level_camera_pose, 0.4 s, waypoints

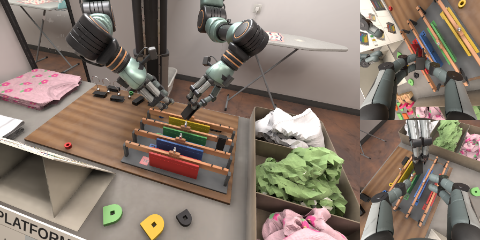R -24 304 459, 69 71 16, 22 0 -97, 35, tips 0 -27 146, 12 26 146, -12 25 146. L 73 340 486, -52 84 -15, 70 53 48, 13, tips 0 16 145, 12 -14 147, -12 -14 146. Base. Camera 1397, 4 64 76, 100 -6 0
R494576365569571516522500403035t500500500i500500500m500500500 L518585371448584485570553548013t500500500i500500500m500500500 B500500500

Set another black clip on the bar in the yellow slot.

R498572366569571516522500403035m500501500 L540595380481598492550517585000t500476488i500519491m500518492
